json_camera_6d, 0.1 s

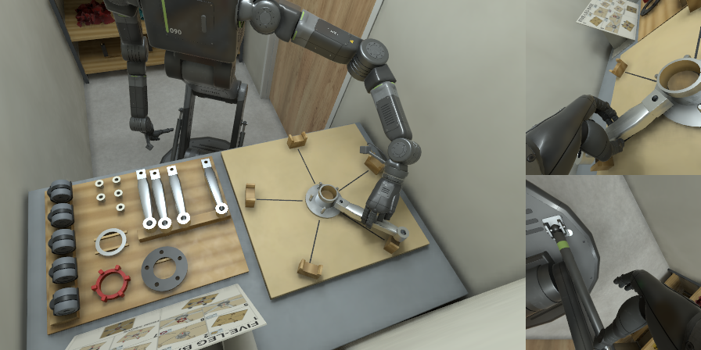R -486 -203 1638, 58 -13 81, -76 27 59, 96, tips 15 -12 123, 21 106 124, 4 106 125, -12 107 122, -28 104 102. L 323 129 1000, 2 70 71, 56 -60 57, 28, tips 15 -24 124, 23 -67 125, 6 -66 125, -10 -43 56, -22 -42 51. Base. Camera 1776, 11 -54 -84
{"right": {"position": [-0.486, -0.203, 1.638], "rotation": [0.300, 0.952, -0.056, -0.760, 0.274, 0.590], "gripper": 0.096, "thumb": [0.015, -0.012, 0.123], "index": [0.021, 0.106, 0.124], "middle": [0.004, 0.106, 0.125], "ring": [-0.012, 0.107, 0.122], "little": [-0.028, 0.104, 0.102]}, "left": {"position": [0.323, 0.129, 1.000], "rotation": [-0.827, -0.385, 0.410, 0.562, -0.598, 0.572], "gripper": 0.028, "thumb": [0.015, -0.024, 0.124], "index": [0.023, -0.067, 0.125], "middle": [0.006, -0.066, 0.125], "ring": [-0.010, -0.043, 0.056], "little": [-0.022, -0.042, 0.051]}, "base": [0.000, 0.000, 0.000]}

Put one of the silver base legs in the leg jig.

{"right": {"position": [-0.486, -0.203, 1.638], "rotation": [0.300, 0.952, -0.056, -0.759, 0.274, 0.591], "gripper": 0.096, "thumb": [0.015, -0.012, 0.123], "index": [0.021, 0.106, 0.124], "middle": [0.004, 0.106, 0.125], "ring": [-0.013, 0.107, 0.122], "little": [-0.028, 0.104, 0.102]}, "left": {"position": [0.322, 0.134, 1.009], "rotation": [-0.828, -0.394, 0.399, 0.560, -0.595, 0.576], "gripper": 0.013, "thumb": [0.017, -0.048, 0.117], "index": [0.022, -0.055, 0.121], "middle": [0.006, -0.055, 0.121], "ring": [-0.010, -0.042, 0.057], "little": [-0.021, -0.041, 0.052]}, "base": [0.000, 0.000, 0.000]}
